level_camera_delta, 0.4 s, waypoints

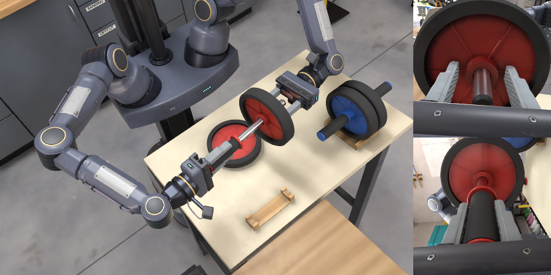R -77 811 544, 74 1 68, -1 100 -1, 30. L 45 810 656, -75 -1 -67, -67 0 75, 56. Camera 1037, -13 80 58, 99 15 0

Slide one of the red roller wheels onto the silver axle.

R502499497501500499470 L555502551502500499500
